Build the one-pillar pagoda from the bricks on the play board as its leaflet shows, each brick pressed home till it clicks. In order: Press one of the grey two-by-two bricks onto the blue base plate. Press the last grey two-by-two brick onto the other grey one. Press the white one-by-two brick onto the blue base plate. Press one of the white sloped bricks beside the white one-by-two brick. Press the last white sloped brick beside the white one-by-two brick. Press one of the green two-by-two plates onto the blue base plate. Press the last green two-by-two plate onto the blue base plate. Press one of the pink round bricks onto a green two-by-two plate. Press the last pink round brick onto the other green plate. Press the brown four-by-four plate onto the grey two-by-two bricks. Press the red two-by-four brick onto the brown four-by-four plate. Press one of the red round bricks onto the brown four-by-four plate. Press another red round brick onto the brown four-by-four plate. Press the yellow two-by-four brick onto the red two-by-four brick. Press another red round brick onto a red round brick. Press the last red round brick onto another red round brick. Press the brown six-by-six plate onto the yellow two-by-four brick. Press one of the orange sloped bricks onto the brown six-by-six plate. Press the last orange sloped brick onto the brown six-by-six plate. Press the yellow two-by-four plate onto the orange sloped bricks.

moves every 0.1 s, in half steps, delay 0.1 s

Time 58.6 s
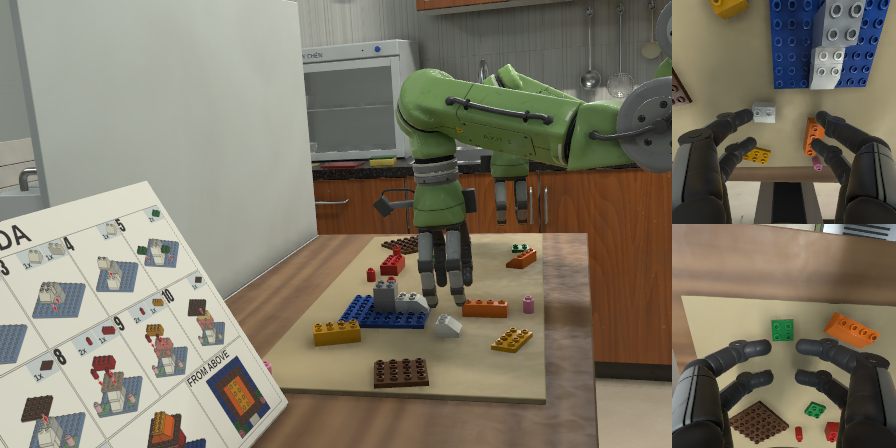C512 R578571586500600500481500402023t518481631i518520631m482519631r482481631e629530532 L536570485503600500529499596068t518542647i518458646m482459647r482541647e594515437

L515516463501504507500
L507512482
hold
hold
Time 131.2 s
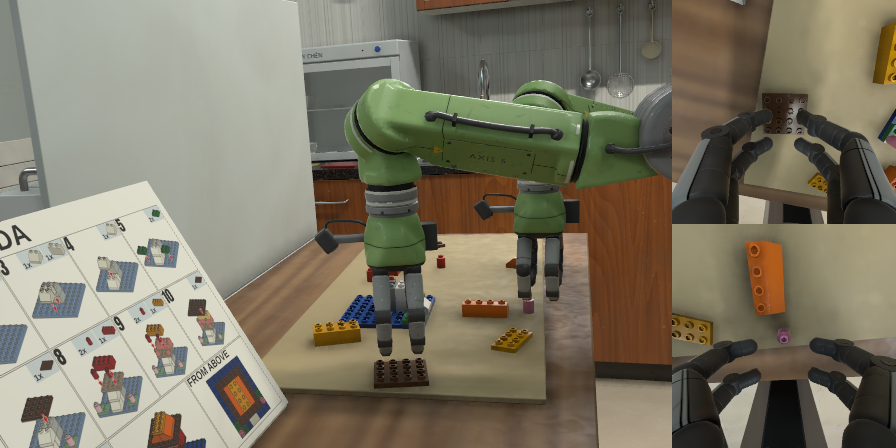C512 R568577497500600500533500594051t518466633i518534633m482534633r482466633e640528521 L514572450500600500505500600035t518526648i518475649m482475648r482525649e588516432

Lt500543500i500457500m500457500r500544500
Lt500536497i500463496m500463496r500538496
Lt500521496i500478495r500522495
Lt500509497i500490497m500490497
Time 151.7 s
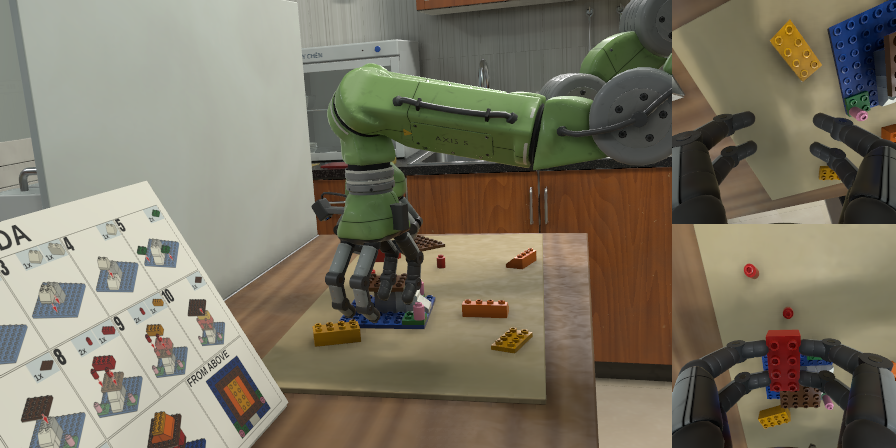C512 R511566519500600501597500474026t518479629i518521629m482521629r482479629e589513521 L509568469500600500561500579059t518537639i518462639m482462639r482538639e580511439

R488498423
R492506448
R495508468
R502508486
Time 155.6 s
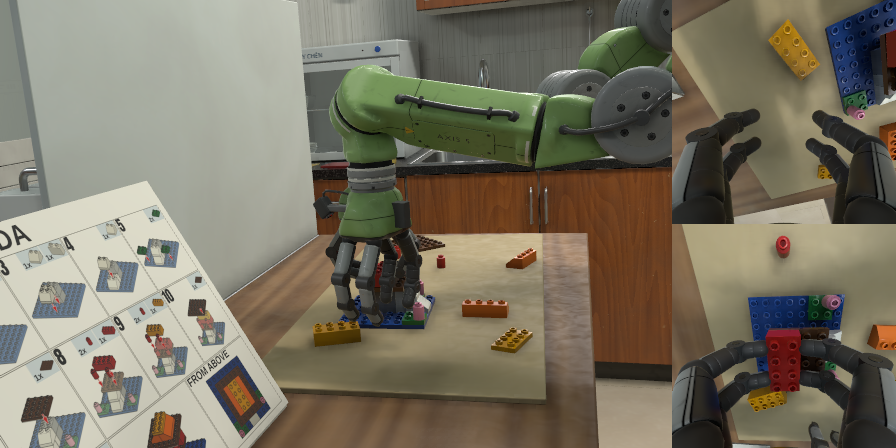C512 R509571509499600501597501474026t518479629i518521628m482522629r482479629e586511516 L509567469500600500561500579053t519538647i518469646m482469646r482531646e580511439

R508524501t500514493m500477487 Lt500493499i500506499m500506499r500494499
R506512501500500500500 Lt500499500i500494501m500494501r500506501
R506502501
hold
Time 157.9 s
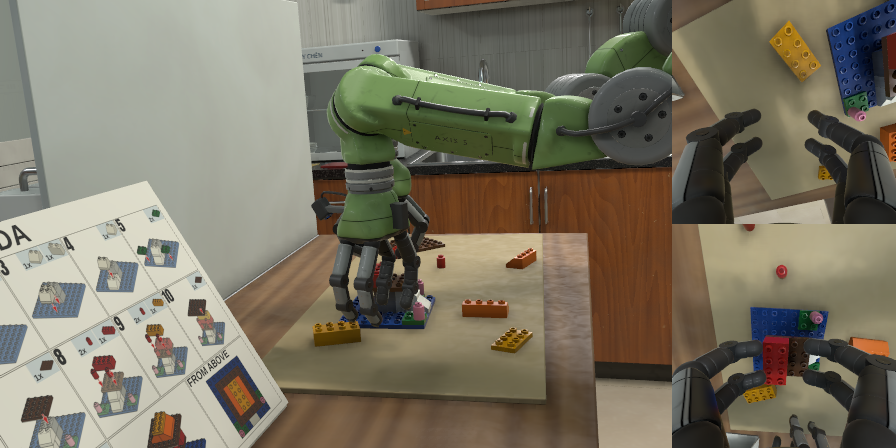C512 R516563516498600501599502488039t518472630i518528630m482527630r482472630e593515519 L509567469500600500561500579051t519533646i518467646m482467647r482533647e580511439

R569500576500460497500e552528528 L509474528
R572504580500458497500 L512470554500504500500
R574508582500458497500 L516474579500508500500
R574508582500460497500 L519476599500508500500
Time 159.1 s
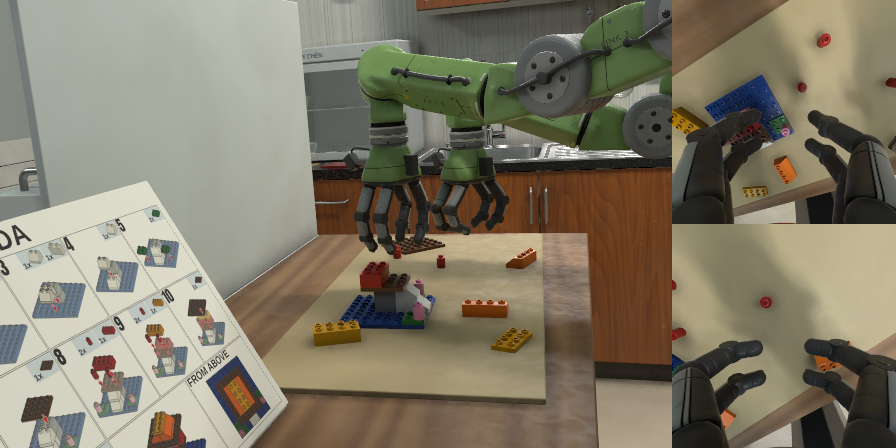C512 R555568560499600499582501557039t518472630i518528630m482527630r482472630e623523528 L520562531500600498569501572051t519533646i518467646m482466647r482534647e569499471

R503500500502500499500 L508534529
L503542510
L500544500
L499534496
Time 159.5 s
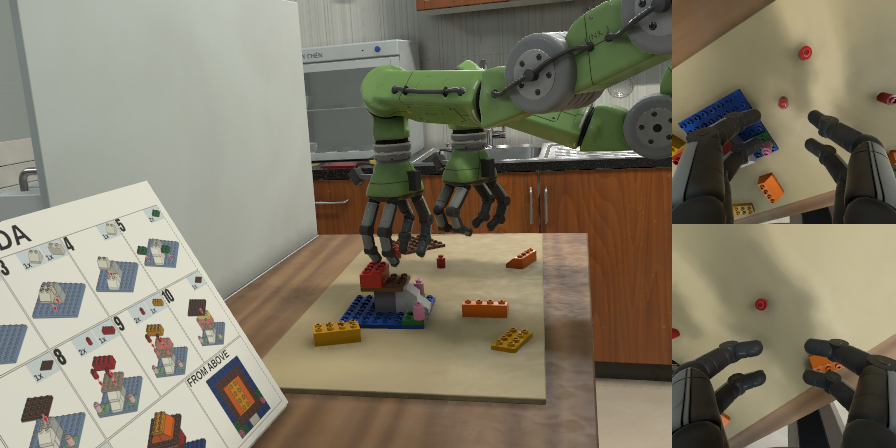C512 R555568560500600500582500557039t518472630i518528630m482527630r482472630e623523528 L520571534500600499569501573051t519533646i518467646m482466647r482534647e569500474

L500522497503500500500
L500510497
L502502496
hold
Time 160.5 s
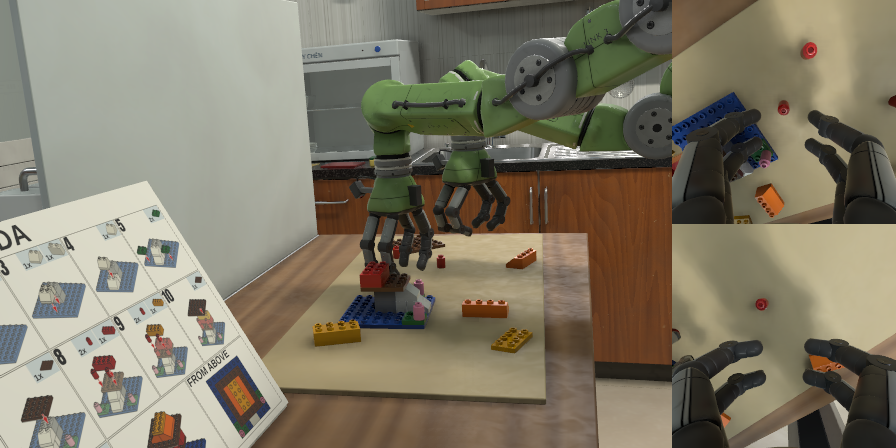C512 R555568560500600500582500557039t518472630i518528630m482527630r482472630e623523528 L520573534500600500569500573051t519533646i518467646m482466647r482534647e569501474

hold
R502498499 L502500496m500501500
L503512498t500496500i500505500m500505500r500495500
L503522498
L500520497t500496500i500505500m500505500r500495500
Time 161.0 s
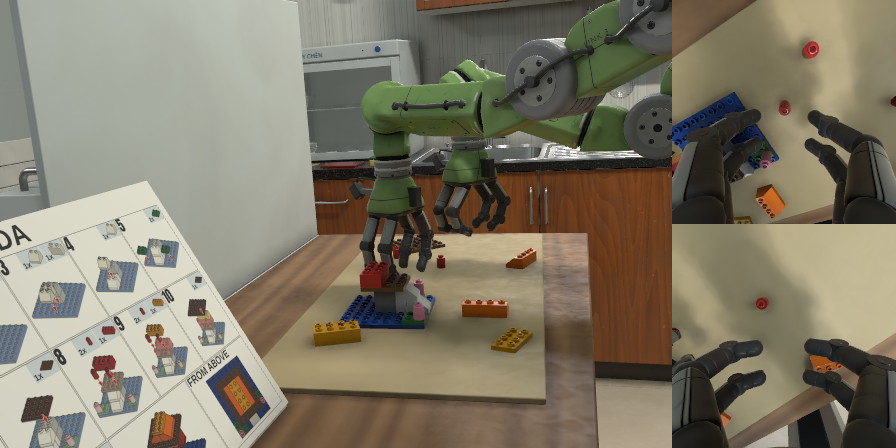C512 R555568560500600500582500557039t518472630i518528630m482527630r482472630e623523528 L520575534500600500569500573045t519531646i518470646m482470647r482530647e569501474

L500516497t500496500i500505500m500505500r500495500
L502510499t500496500r500496500
L503506498t500493499i500510498m500510498r500490498
Lt500499500i500501500m500501500r500499500
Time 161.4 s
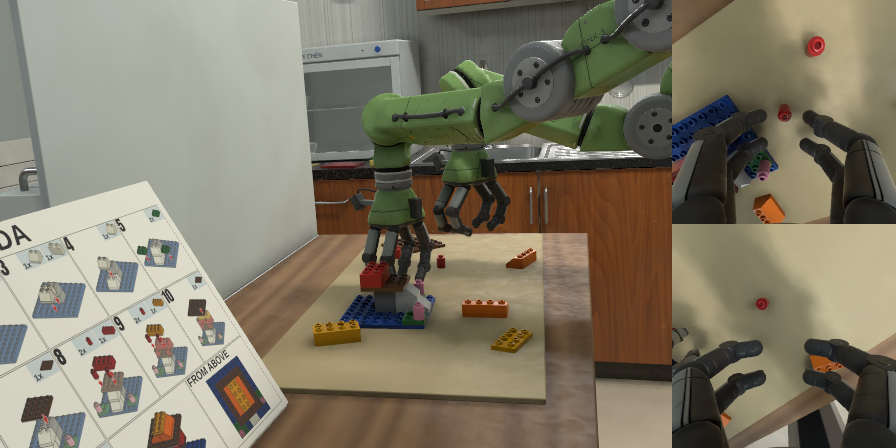C512 R555568560500600500582500557039t518472630i518528630m482527630r482472630e623523528 L520578534500600500569500573033t519525646i518476646m482476646r482524646e568502474

Lt500494499i500509498m500509498r500491498
L500498497t500501501i500497501m500497501r500503501
hold
R499500498t500497500i500503500m500503500r500497500 Lt500499501i500500501m500501501r500500501
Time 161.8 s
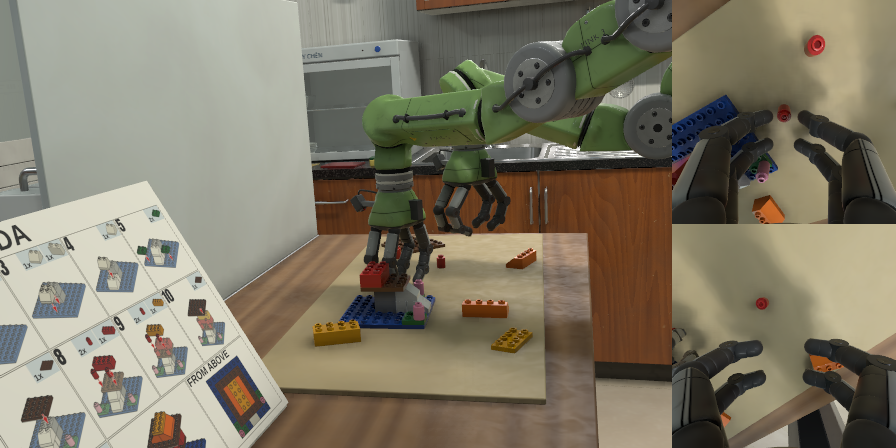C512 R555568560500600500582500557039t518472630i518528630m482527630r482472630e623523528 L520579534500600500569500573030t519524647i518477646m482477646r482523646e568502474

R491504502t500494503i500506503m500506503r500494503 L500500497t500492500i500508500m500509500r500491500
R482512503 L499500498t500488500i500511500m500512500r500488500
R466526509 Lt500496499i500504499m500504499r500496499
R455536510 Lt500488495i500517493m500517493r500483493
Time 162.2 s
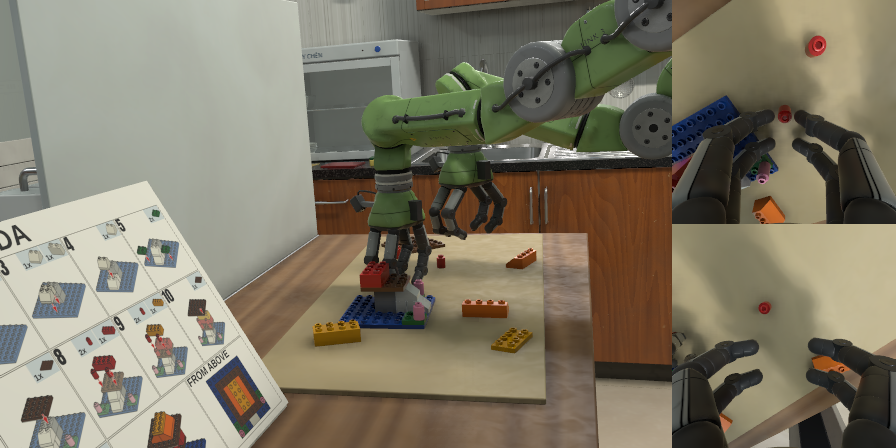C512 R552570561500600500582500557050t518467633i518533633m482533633r482467633e619523530 L520579534500600500569500573014t519515647i518485646m482486647r482514647e568502475

R461532508m500501500 Lt500478489i500530484m500530483r500471484
R474522505 Lt500472485i500537478m500535478r500465478
R490510503 Lm500529481r500472481
Lr500472482
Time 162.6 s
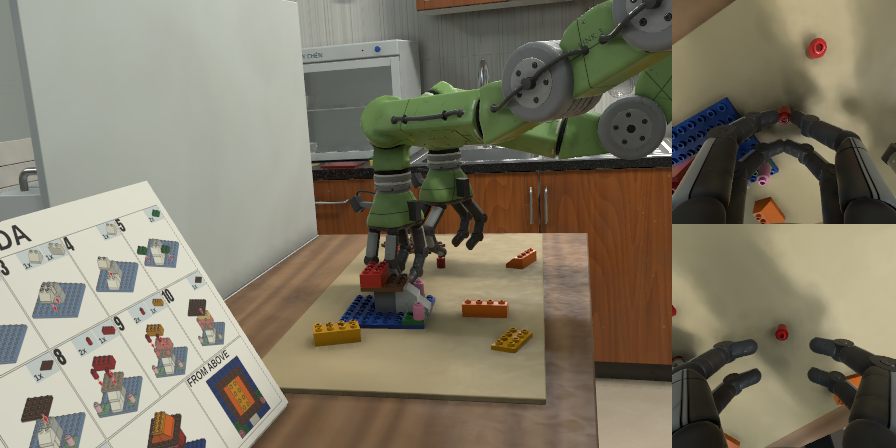C512 R544577563500600500582500557051t518466633i518534633m482534633r482467633e614523532 L520579534500600500569500573009t519512645i518487645m482496642r482505642e568502474

R503498498 L503496498
L503492498
L500484497
L499472496
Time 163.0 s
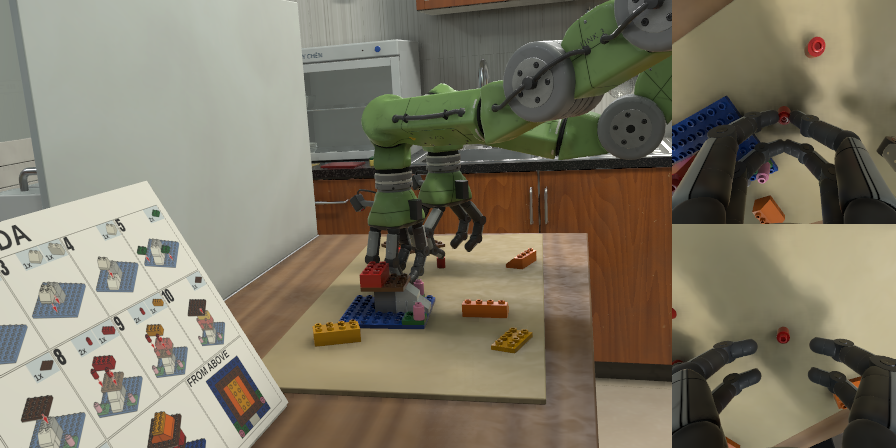C512 R544577563500600500582500557051t518466633i518534633m482534633r482467633e614523532 L520578534500600500569500573009t519512645i518487645m482496642r482505642e568502474

L500454487500494500500
L503442475500484500500
L504432454500468500500
L507428431499454498500
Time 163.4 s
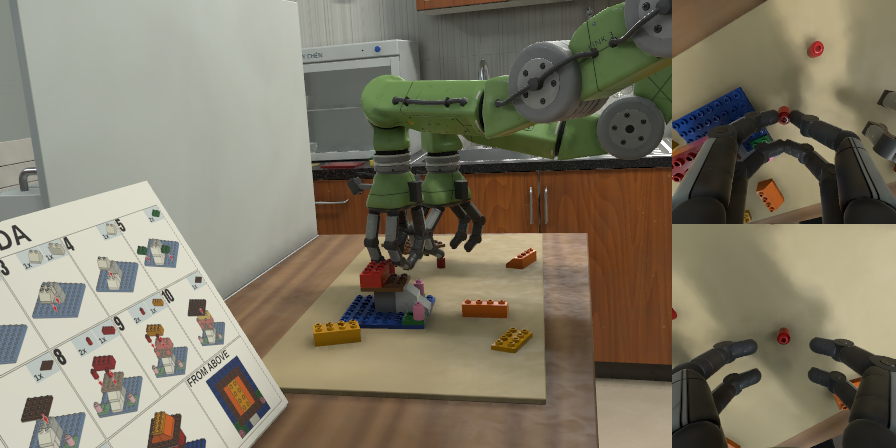C512 R544577563500600500582500557051t518466633i518534633m482534633r482467633e614523532 L520567530499600500562500578009t519512645i518487645m482496642r482505642e571503469

L507442411499440498500
L506460399499430498500
L506480404498434497500
L506498422498444497500
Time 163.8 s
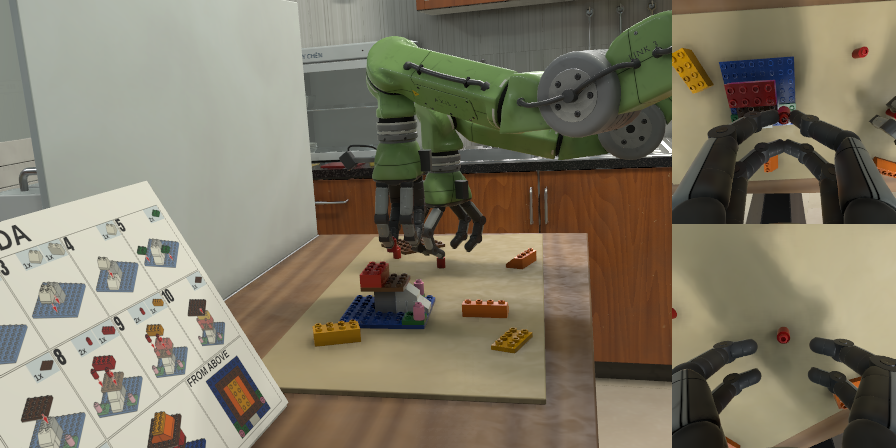C512 R544577563500600500582500557051t518466633i518534633m482534633r482467633e614523532 L521556511499600501521499598009t519512645i518487645m482496642r482505642e577507456

L504518446497460500500
L503532468497474500500
L502532483
L502522493
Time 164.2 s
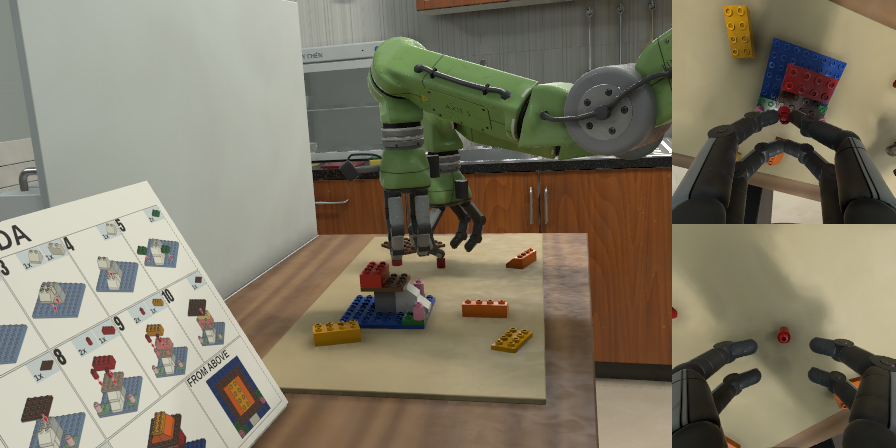C512 R544577563500600500582500557051t518466633i518534633m482534633r482467633e614523532 L522561501500600500495500600009t519512645i518487645m482496642r482505642e580511451

L502510499
hold
hold
hold
L502506499
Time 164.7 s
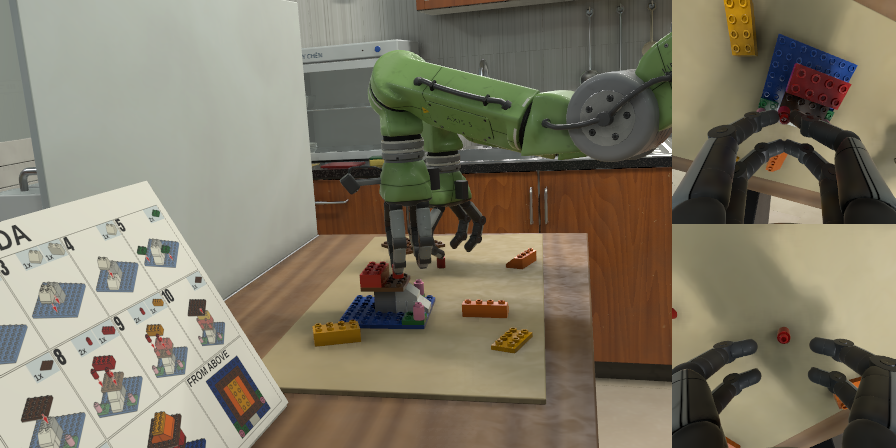C512 R544577563500600500582500557051t518466633i518534633m482534633r482467633e614523532 L522563501500600500495500600009t519512645i518487645m482496642r482505642e580512451

L501512502
L503510500
L502508499
hold
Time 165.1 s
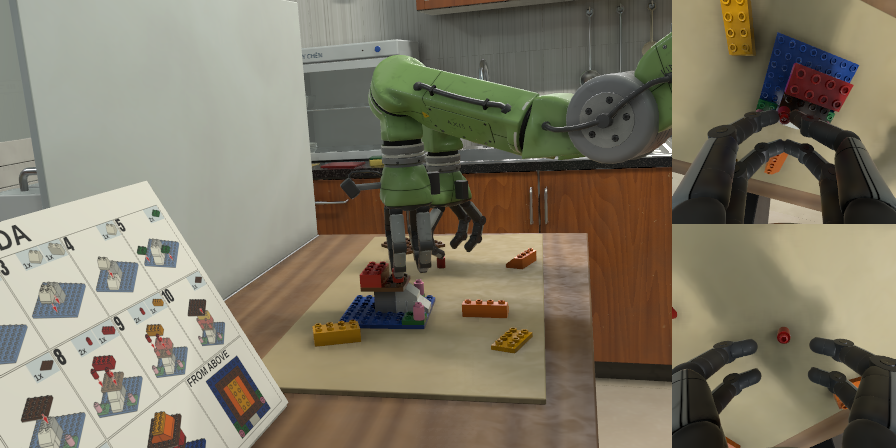C512 R544577563500600500582500557051t518466633i518534633m482534633r482467633e614523532 L522565501500600500495500600009t519512645i518487645m482496642r482505642e580513451

hold
L503498498500498500500
hold
hold
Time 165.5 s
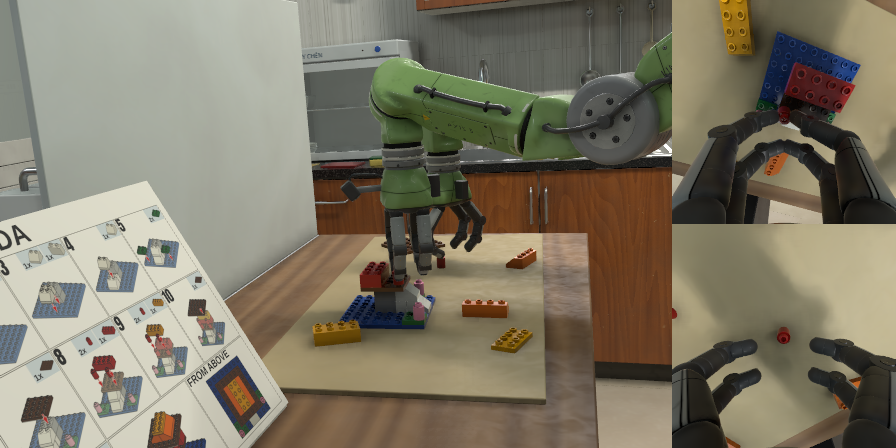C512 R544577563500600500582500557051t518466633i518534633m482534633r482467633e614523532 L522565501500600500494500600009t519512645i518487645m482496642r482505642e580513451

L503504498
L502510496
L502510496499500498500
L502510496
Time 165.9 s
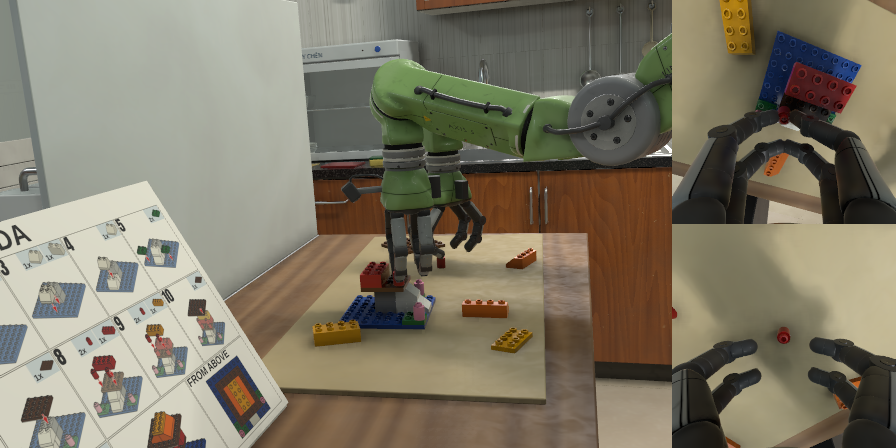C512 R544577563500600500582500557051t518466633i518534633m482534633r482467633e614523532 L522566501500600500494500600009t519512645i518487645m482496642r482505642e580513451

hold
L503504498
hold
hold
R500512500t500505497i500495497m500495497r500504497 Lt500486494i500520491m500515492r500485492
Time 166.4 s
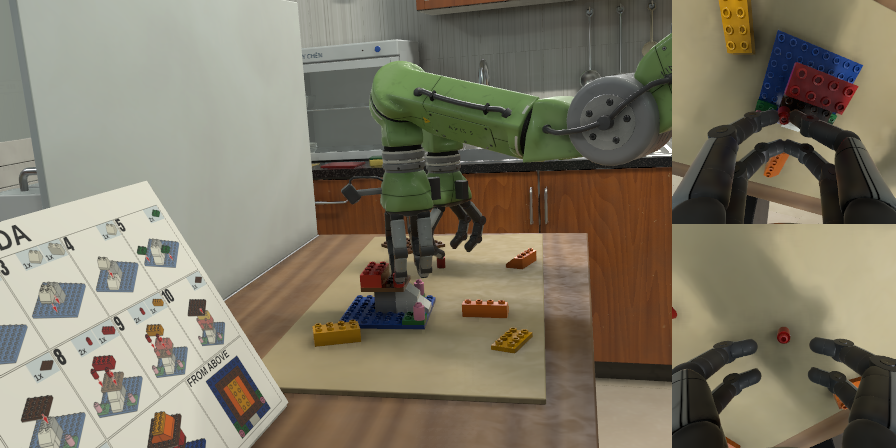C512 R544577563500600500582500557051t518466633i518534633m482534633r482467633e614523532 L522567501500600499494501600009t519512645i518487645m482496642r482505642e580513451

R500524500 L502502496t501500500i500501500m500501500r500499500
R500522500t500504498i500496498r500504498 Lt500501500i500499500m500499500r500501500
R502516499i500495500m500496500r500505500 L503502498t500501500i500499500m500499500r500501500
R502510499t500501500i500496500m500496500r500505500 L503498498t500501499i500499499m500499499r500501499
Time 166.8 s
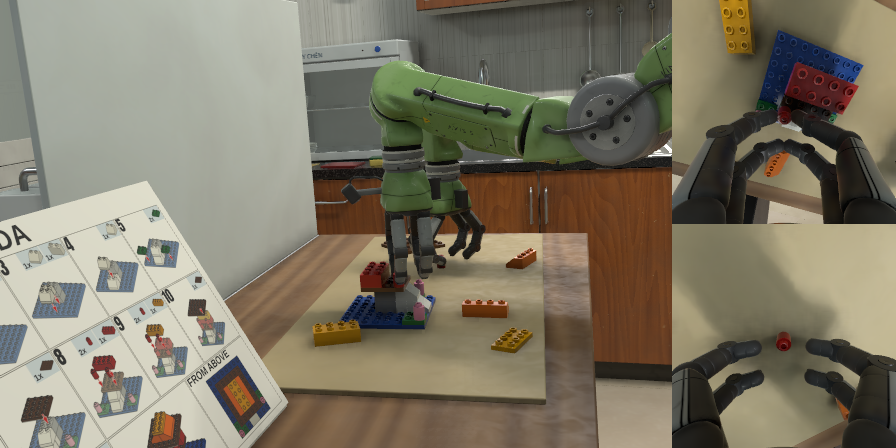C512 R544582563500600500582500557041t518471630i518528631m482529630r482471631e614524532 L522567501500600499494501600013t519514646i518485645m482493643r482508643e580513451

R502504499t500504500i500499500m500499500r500501500 L502492496t500502500i500498500m500498500r500502500
R502500499t500508498i500494497m500494497r500506497 Lt500509500i500490501m500488502r500511502
Rt501500500i500498500m500498500r500502500 L502496499t499514501i500489502m500484503r500516503
Rt500502499i500492498m500492498r500508498 Lt499509501i500492501m500485503r500514503
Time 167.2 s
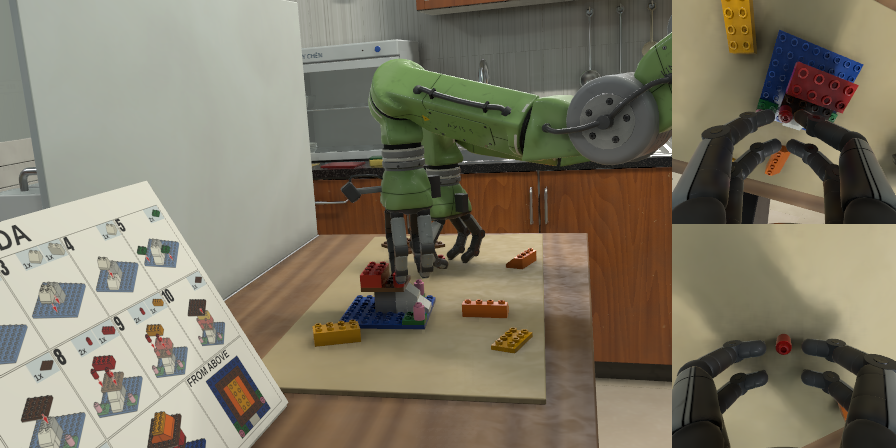C512 R544582563500600500582500557030t518477629i518523629m482524629r482477629e615524532 L522566501501600499494501600030t519524646i518478646m482484645r482517645e580513451

Rt500498501i500502501m500501501r500498501 Li500496500m500490501r500509501
Ri500503501m500502501 Li500498500m500495501r500505501
Rt500499501
Rt500505501i500494501m500494501r500506501 L502492499t500505500i500494501m500493501r500507501
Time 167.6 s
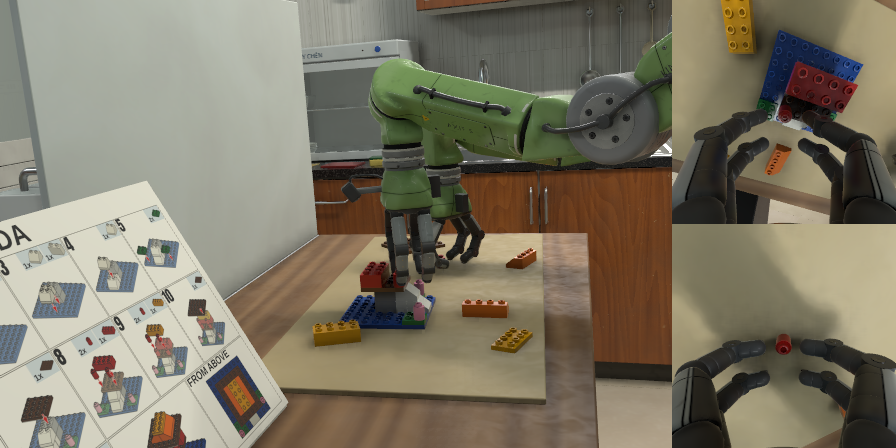C512 R544582563500600500582500557033t518475630i518524630m482524630r482475630e615524532 L522566501501600499494501600037t518527647i518474646m482474646r482526646e580513451

R503500498t500511500i500488500m500488500r500511500 L502482499t500510500i500489500m500488500r500512500
Rt500513500i500488500m500488500r500512500 L496476495t500513500i500486500m500485500r500515500
R503500498t500501499i500498499m500498499r500502499 L489474489500498500500
Rt500504496i500491494m500492494r500509494 L472476481r500506500
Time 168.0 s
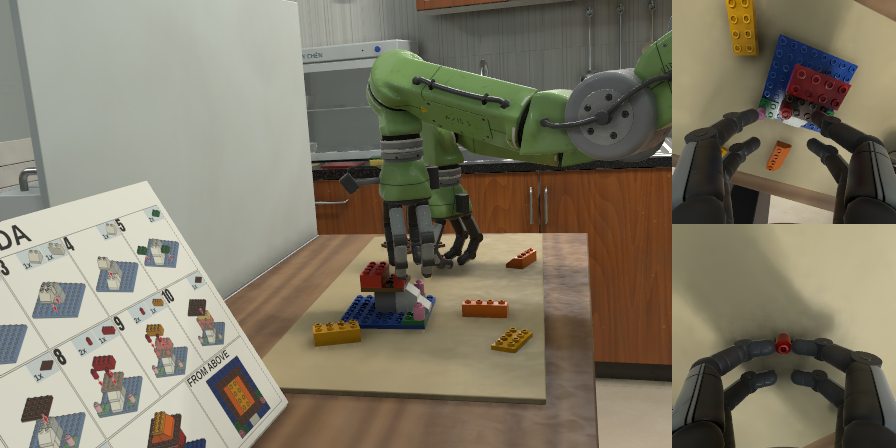C512 R544583563500600500582500557013t518485631i518515631m482513630r482486630e615524532 L521561500501600499493501600063t518540647i518461647m482460647r482540647e579511451

Rt500510492i500483487m500484488r500516488 L451482470500498500500
Rt500516491i500478485m500478486r500522486 L430488458
Rt500514492i500479487m500486492r500514492 L414496451501496502500
Rt500516491i500477486m500485492r500515493 L414504451
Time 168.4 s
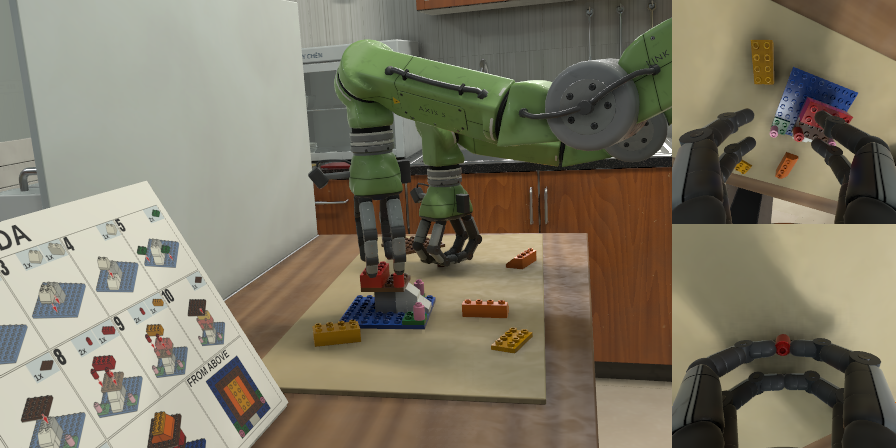C512 R544583563500600500582500557010t518487629i518513629m482506625r482494625e615524532 L506559492501600500491500600066t518541647i518459647m482458647r482542647e570507451

R502496499i500476485 L424514455
R502488499t500514492i500478486m500486492r500513493 L445524464
R502478499t500512493i500481488m500489493r500510494 L464530477
R499468493500496500500t500510495i500484491m500492496r500507496 L483530488
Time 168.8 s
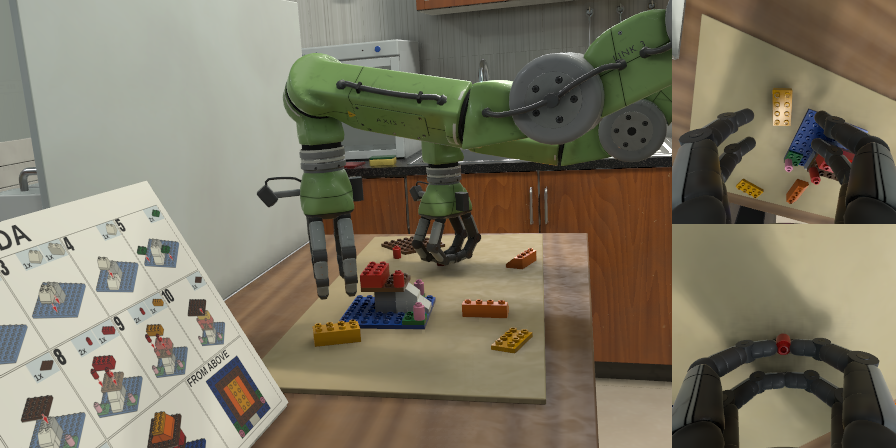C512 R544580563500600500582500557010t519487630i518513630m482506627r482494626e615524531 L492565484501600500491500600066t518541647i518459647m482458647r482542647e562506450

R497462482500488500500t500508496i500486493m500494497r500505498 L496524495
R489464463500472500500t500507497i500488494m500496498r500503499 L502514499
R478476439500456500500t500506497i500490495m500497499r500502499 L502504499
R468482413500438500500t500505497i500491495m500498499r500501499
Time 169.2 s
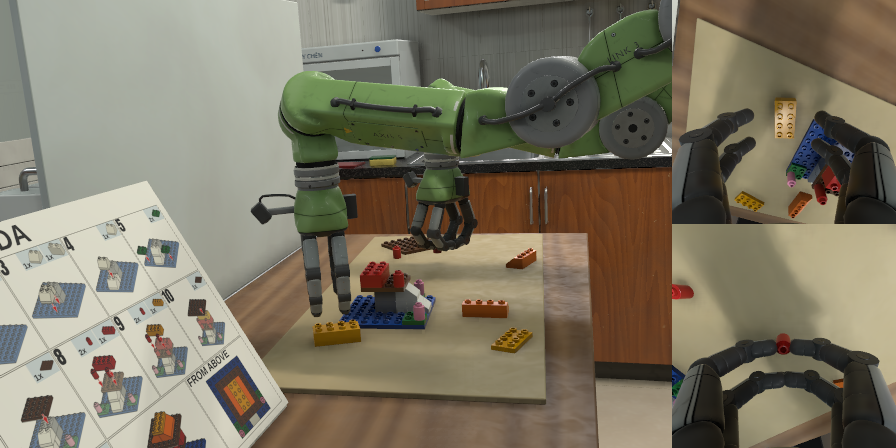C512 R540573552500600500565500576010t519487630i518513630m482506628r482494627e614523530 L492568484500600500491500600066t518541647i518459647m482458647r482542647e561507450

R461480394500424500500i500492496m500499499
R455476383500416500500t500504498m500500499r500501500
R454474379499414498500
R460476389499422498500m500499499
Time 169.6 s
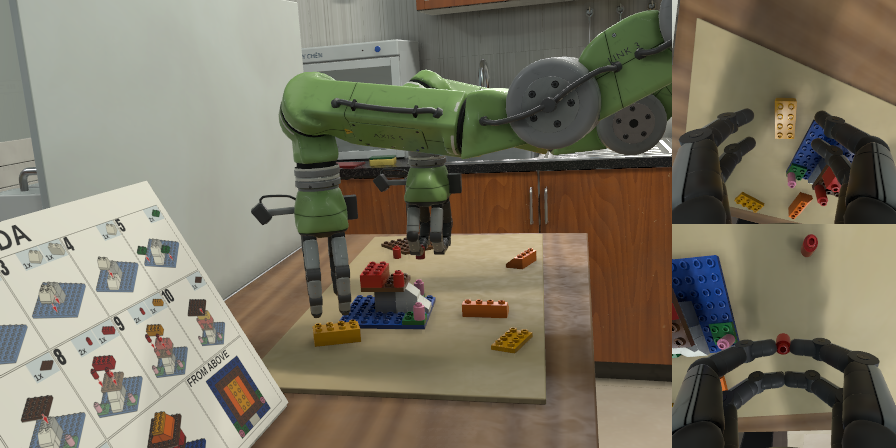C512 R532569530500600501515499599010t519486630i518513630m482507628r482493628e607519523 L492568484500600500491500600066t518541647i518459647m482458647r482542647e562507450

R465482406498434501500t500505497i500491495m500498499r500502499
R473488430498450501500t500506497
R484498454498468501500
R494502476498484501500m500497499
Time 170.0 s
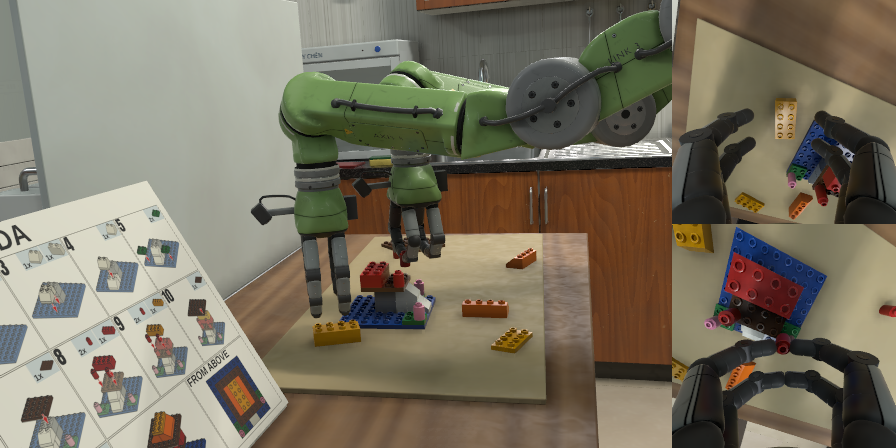C512 R525567514500600501476499597010t519486630i518513630m482507627r482493627e602516518 L492568483500600500491500600066t518541647i518459647m482458647r482542647e562507450

R498500491
hold
R501498502498500501500
hold
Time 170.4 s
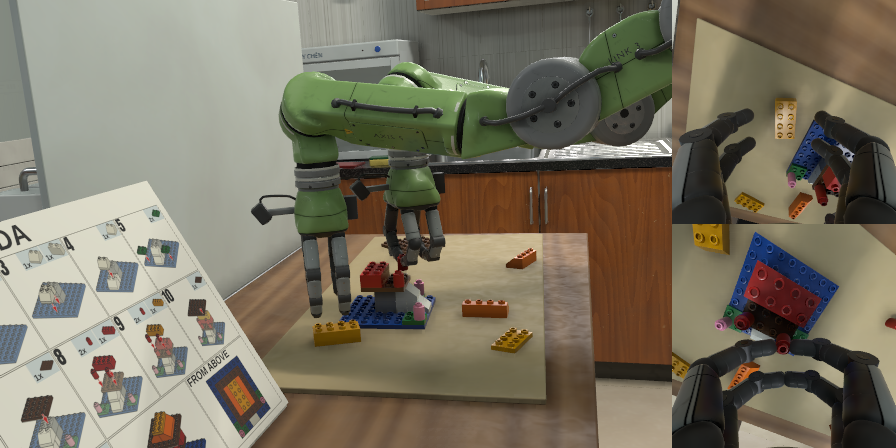C512 R525567513500600500473500596010t519486630i518513630m482506628r482493627e601516518 L492568484500600500491500600066t518541647i518459647m482458647r482542647e562507450

hold
hold
hold
R504500502 L504498502
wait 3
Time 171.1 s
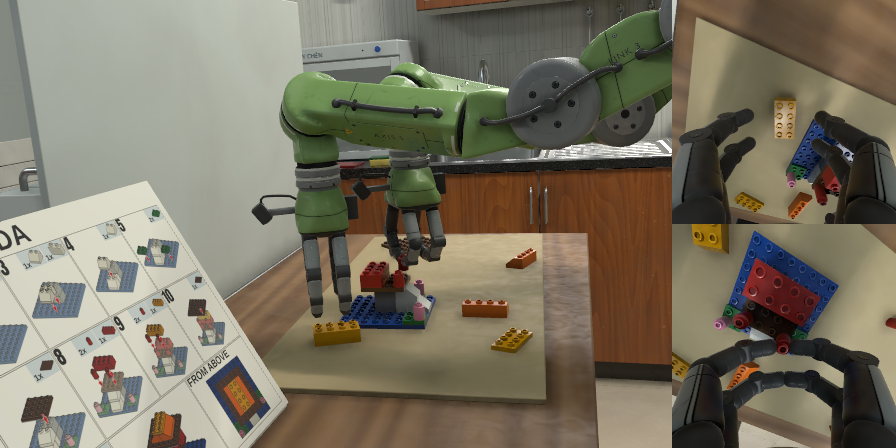C512 R525567513500600500473500596010t519486630i518513630m482506628r482493627e602516518 L492568484500600500491500600066t518541647i518459647m482458647r482542647e562507450

R503502500499500498500
R503506500
R501508502
R503506500
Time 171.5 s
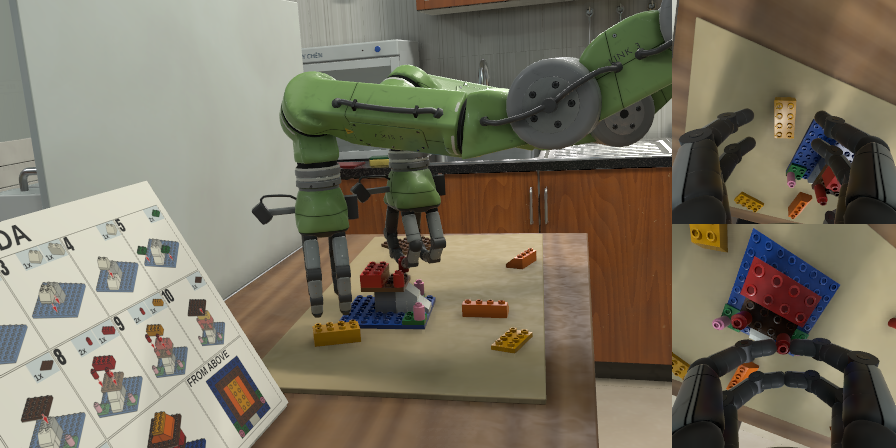C512 R525568514500600500473500596010t519486630i518513630m482506628r482493627e601516518 L492568484500600500491500600066t518541647i518459647m482458647r482542647e562507450

R503504500
hold
hold
R504504499501500502500
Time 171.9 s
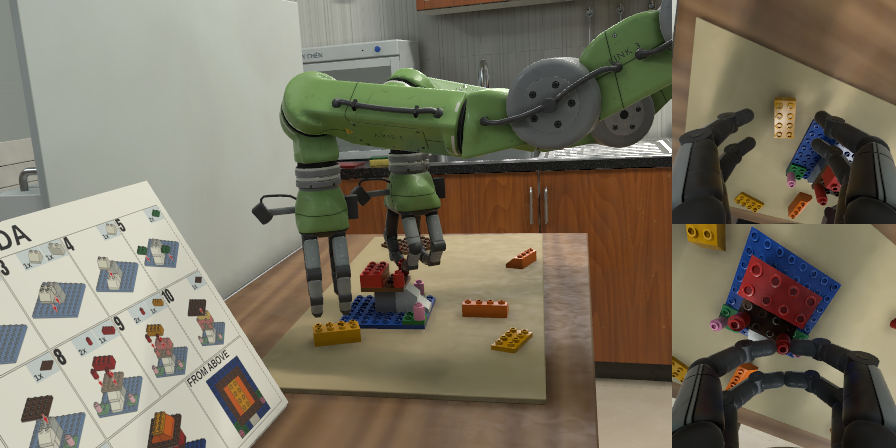C512 R525569514500600499473501596010t519486630i518513630m482506628r482493627e601517518 L492568484500600500491500600066t518541647i518459647m482458647r482542647e562507450

R504508499
R504510499
R506510501
R503504500
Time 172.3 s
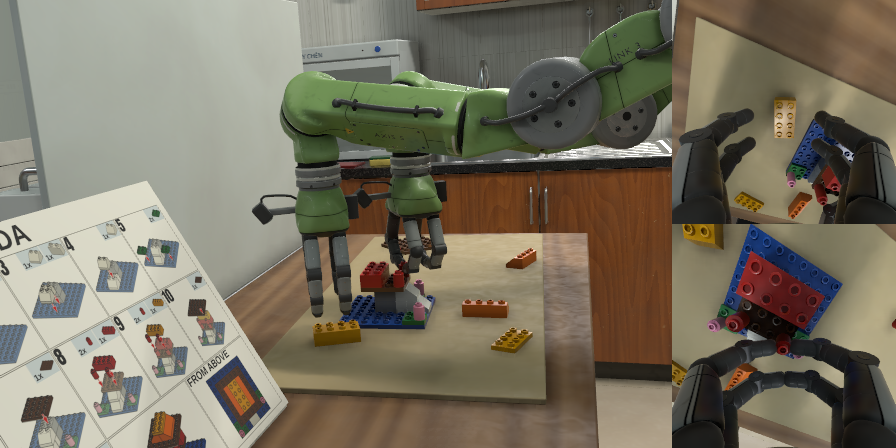C512 R525570514499600500473500596010t519487630i518513630m482506628r482493627e602517518 L492568484500600500491500600066t518541647i518459647m482458647r482542647e562507450

R503502500500500500500i501490495m500497498r500503498
Rt500506497i501489495m500496498
Ri501489495
Ri501489495r500504498
Ri501489495
Rt500505498i501491496m500497498r500503498 L503502500t500497500i500503500m500503500r500497500
Rt500502500i500497499m500499500r500501500 L507518502t500495500i500505500m500505500r500495500
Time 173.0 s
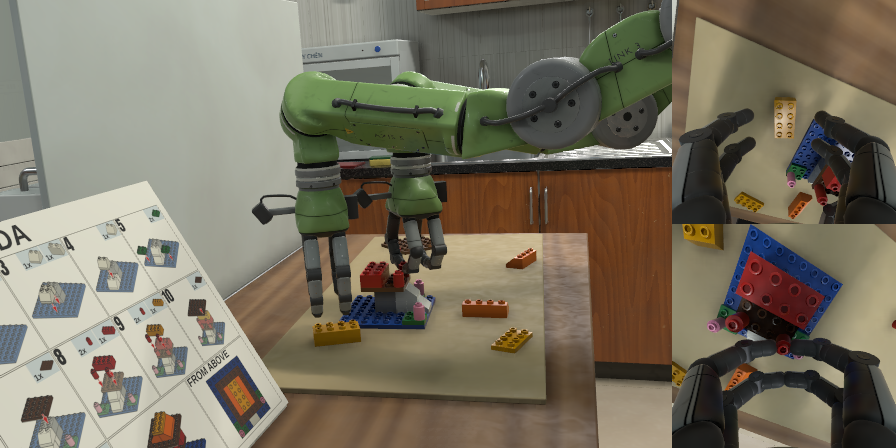C512 R525570514499600500473500596010t519487630i518513630m482506627r482494627e602517518 L492568484500600500491500600066t518541647i518459647m482458647r482542647e562507450

R503500500t500499500i500501500m500501500r500499500 L512536503i500505500m500505500r500495500
Rt500498500 L511536501t500495500i500505500m500505500r500495500
R503500500t500498500i500502500m500502500r500498500 L507530499t500499500i500501500m500501500r500499500
R503494500t500498500i500502500m500503500r500497500 L503522500t500492498i500512498m500512498r500488498
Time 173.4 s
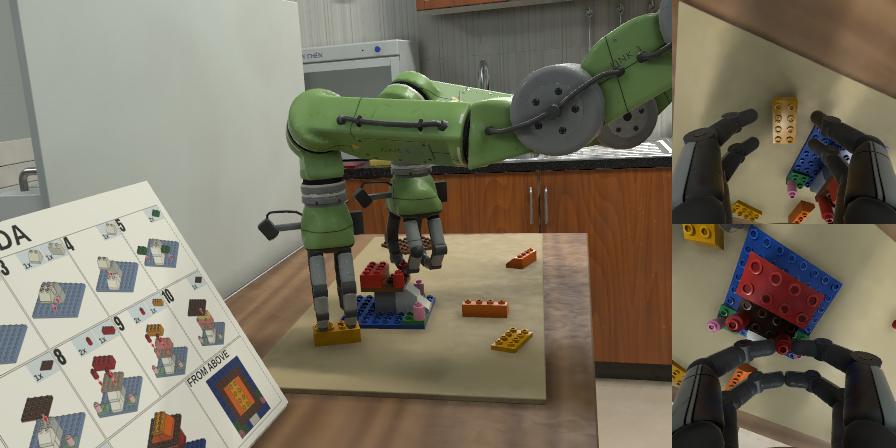C512 R525571514499600500473500596014t519484630i518515630m482508628r482492628e602517518 L494576484500600500491500600054t518535647i518464647m482464647r482536647e563509449

R503490500t500495500i500506500m500508501r500492501 L503516500t500498500i500502500m500502500r500498500
Rt500490500i500510500m500515502r500486502 L503508500t500493499i500509499m500510499r500490499
R502496499t500493500i500508500m500514502r500487502 L504506499t500502501i500497501m500497501r500503501
Rr500491502
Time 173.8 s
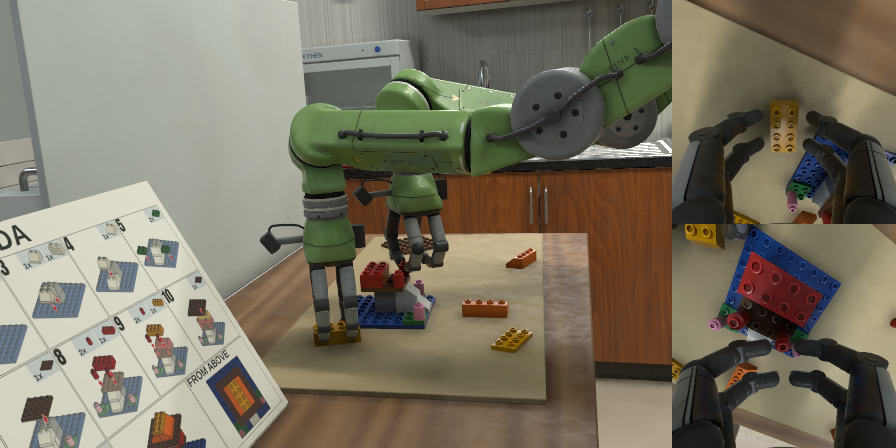C512 R525569514499600500473500596029t519477630i518522630m482518629r482482629e602517518 L494578484500600500491500600042t518530646i518471646m482471646r482529646e563510450

Rt500499501i500502501 L502500499
Rr500498501 Lm500498500r500502500
hold
R503498500t500499500i500501500m500502501r500498500 Lt500497500i500503500m500503500r500497500
R503488500t500494500i500506500m500507501r500492500 L503500500t500491500i500509500m500509500r500491500
